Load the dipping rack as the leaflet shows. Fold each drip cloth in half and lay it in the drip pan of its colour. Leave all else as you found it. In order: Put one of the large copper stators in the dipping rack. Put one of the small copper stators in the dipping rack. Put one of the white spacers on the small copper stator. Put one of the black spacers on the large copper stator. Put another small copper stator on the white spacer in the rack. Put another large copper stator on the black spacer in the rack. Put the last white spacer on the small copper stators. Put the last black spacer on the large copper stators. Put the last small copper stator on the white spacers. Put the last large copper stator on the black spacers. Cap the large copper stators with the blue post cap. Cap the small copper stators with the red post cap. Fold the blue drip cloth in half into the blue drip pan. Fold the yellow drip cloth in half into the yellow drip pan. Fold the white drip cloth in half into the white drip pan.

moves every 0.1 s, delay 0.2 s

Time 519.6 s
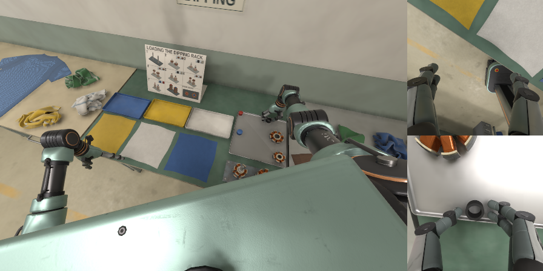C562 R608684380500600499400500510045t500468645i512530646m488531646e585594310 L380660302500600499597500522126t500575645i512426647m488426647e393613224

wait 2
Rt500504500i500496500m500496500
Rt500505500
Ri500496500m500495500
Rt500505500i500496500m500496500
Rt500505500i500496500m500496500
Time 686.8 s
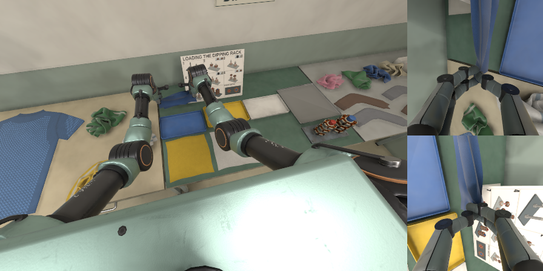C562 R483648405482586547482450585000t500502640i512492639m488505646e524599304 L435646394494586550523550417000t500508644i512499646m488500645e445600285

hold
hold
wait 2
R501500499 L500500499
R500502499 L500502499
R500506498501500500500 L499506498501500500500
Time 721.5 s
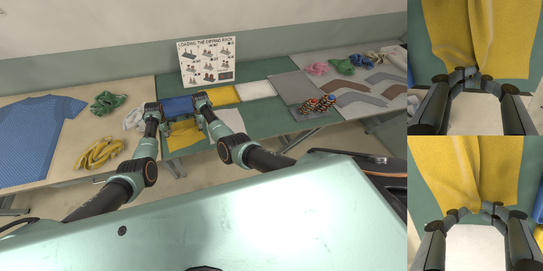C562 R492682367494600499475499597031t500474646i512524646m488522646e526608295 L444683355504600503523502403000t500505642i512494644m488494644e447610275

Rt500498500
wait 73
R499500498
R496501498
R492503497
R490505497500500499500
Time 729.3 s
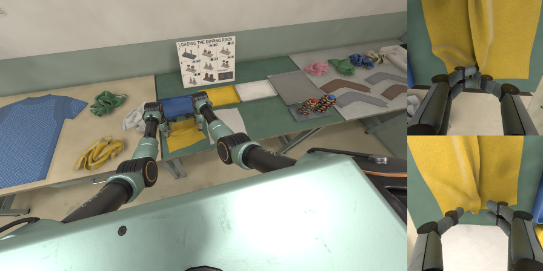C562 R492682367494600499475499597040t500471646i512528646m488528646e525607296 L444683355504600503523502403000t500505642i512494644m488494644e447610275

R492508497
R495510498
R499509498
R500506498501500499500
hold
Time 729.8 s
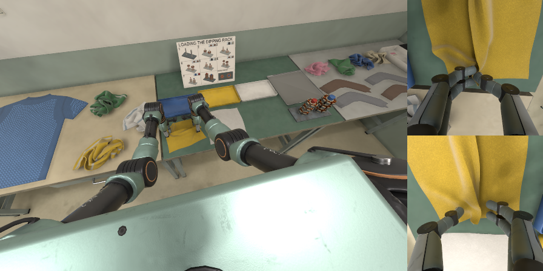C562 R488687366495600499475500597040t500471646i512528646m488528646e524604298 L444683355504600503523502403000t500505642i512494644m488494644e447610275

R500499499500500500500
hold
R501499499t500501500
R501499498t500506499i500496500m500497500
Rt500511497i500492498m500493498
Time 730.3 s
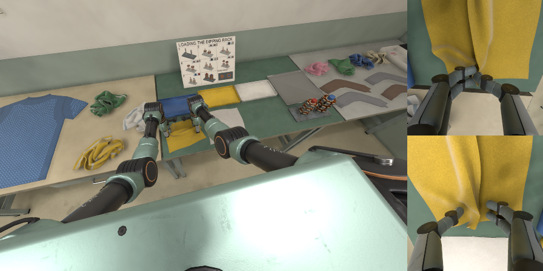C562 R488688366496600500475499597039t500471646i512528646m488527646e523603299 L444683355504600503523502403000t500505642i512494644m488494644e447610275

Rt500514496i500489498m500490498
Rt500509497i500492498
Rt500495502i500503501m500502501
Rm500505502
Rt500494503i500504502m500503502
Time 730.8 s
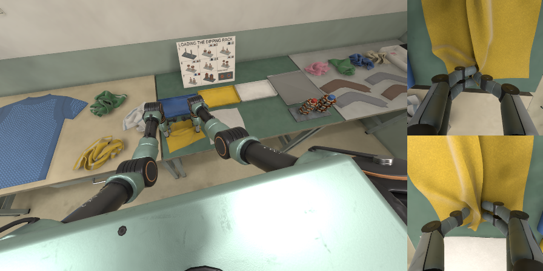C562 R488688366496600499475499597017t500484642i512518645m488519644e524604299 L444683355504600503523502403000t500505642i512494644m488494644e447610275

R501498498
Rt500502500i500499500
Rt500509497i500493498m500494498
Rt500516495i500488497m500489497
Rt500516494i500488496m500487496
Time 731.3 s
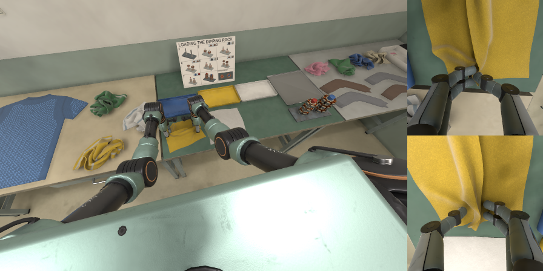C562 R488688366496600500475499597027t500478645i512522646m488522646e524604298 L444683355504600503523502403000t500505642i512494644m488494644e447610275

R501498498t500512496i500490497m500490497
Ri500494499m500493499
Rt500503500i500496500
Rt500502500i500497500m500497500
R501498498t500505499i500495499m500494499
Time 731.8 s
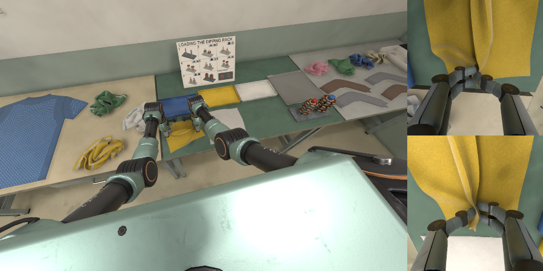C562 R488688366496600500475499597000t500493641i512510643m488510644e524604298 L444683355504600503523502403000t500505642i512494644m488494644e447610275

hold
R501499497t500507497i500493498m500492497
Rt500508497i500493498m500492497
Rt500509497i500492498m500491497
Rt500509496
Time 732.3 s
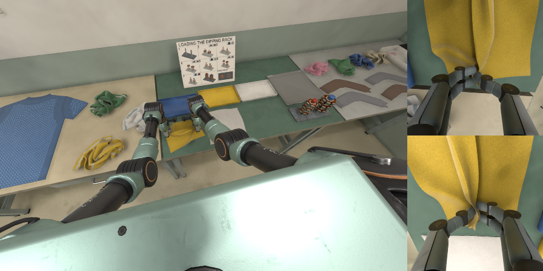C562 R488688365496600500475499597000t500493642i512509644m488509645e524605297 L444683355504600503523502403000t500505642i512494644m488494644e447610275

R501499498t500510496i500492497
Ri500491496m500490496
hold
Rt500510495
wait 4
R500499500 L500497500
R500499501501500500500 L500495501
R500499503 L500492503
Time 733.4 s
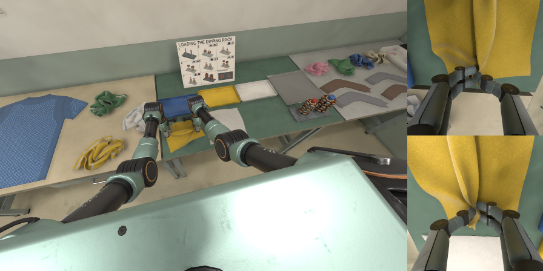C562 R488688366496600500475499597000t500494643i512508645m488509645e524605298 L444683355504600503523502403000t500505642i512494644m488494644e447610275

R500499503501500500500 L500489505
R500499505502500501500m500490496 L499487505
R499499505 L499488505
R500499503502500500500 L500491503
R500499502 L500494501
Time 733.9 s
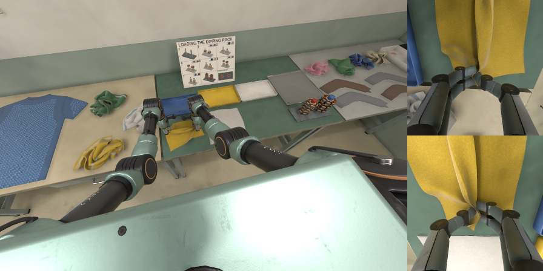C562 R488688368495600502475497597000t500494643i512508645m488509645e524603299 L444678358504600503523502403000t500505642i512494644m488494644e447608277

L500496500
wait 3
R501500498t500509496i500493497m500491496
R501501497t500502500i500498500m500497499
Rt500493502i500505502m500504501
Rt500490503i500507502m500506501
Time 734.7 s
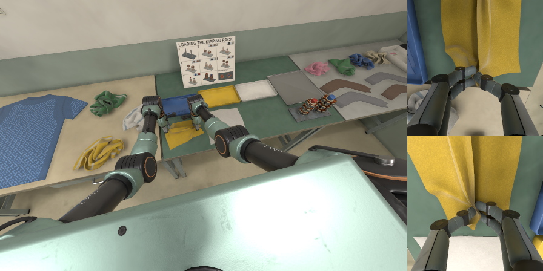C562 R488688369495600503475496597000t500494643i512508645m488509645e523603300 L444677358504600503523502403000t500505642i512494644m488494644e447607278

Rt500490503i500508502m500506502
R501499498t500493502i500505501m500505501
Rt500491501i500504500m500506501
R502500496t500492501m500506500
R502500495t500489501i500504500m500508500
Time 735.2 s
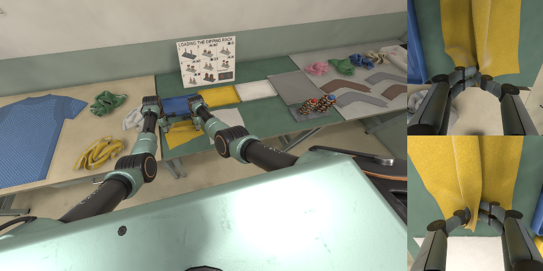C562 R488688369495600503476496597011t500486645i512515647m488514646e524603299 L444677358504600503523502403000t500505642i512494644m488494644e447607277

R501500495t500491501m500507500
R501500495t500489501i500504500m500507500
R501500495t500490501i500503500m500502500
R501500494t500489501i500505500m500502500
R501501494t500490501
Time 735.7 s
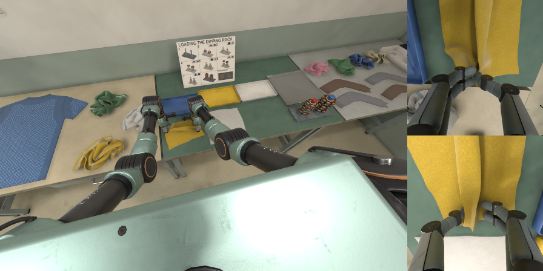C562 R488688368495600503476496597027t500477645i512520647m488523646e524605297 L444677358504600503523502403000t500505642i512494644m488494644e447607277

R501501494t500489501i500505500m500503500
R502501494
Rt500489501i500504500m500504500
Ri500503500
R501501496
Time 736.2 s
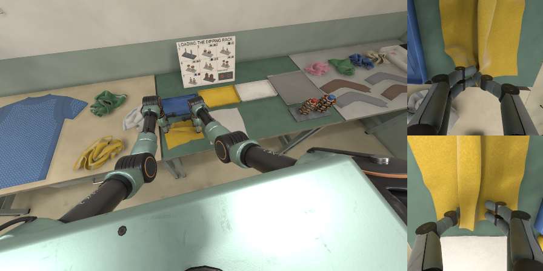C562 R488688366495600503475496597039t500470645i512526647m488526646e524607296 L444677358504600503523502403000t500505642i512494644m488494644e447607277

Rt500495501i500499500m500499500
Rt500504500i500495499m500496499
Rt500510498i500491498m500492498
Rt500500501i500499500m500499500
Rt500504500i500497500m500497500
